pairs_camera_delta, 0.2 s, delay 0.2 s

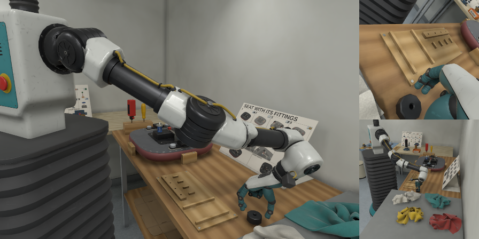R 234 280 705, -2 97 26, -83 -16 53, 58, tips 15 10 124, 24 84 125, 6 83 125, -10 40 66, -21 39 60. Base. Camera 473, 2 -97 -26

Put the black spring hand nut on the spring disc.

position x=+0 y=+18 z=+6 rotation rx=-0.1 ry=-0.1 rz=-0.1 grip=+1 thumb thumb_x=+0 thumb_y=-1 thumb_z=+0 index index_x=+0 index_y=+0 index_z=+0 middle middle_x=+0 middle_y=+0 middle_z=+0 ring ring_x=+0 ring_y=+0 ring_z=+0 little little_x=+0 little_y=+0 little_z=+1 | base forward=+0 left=+0 turn_left=+0.0
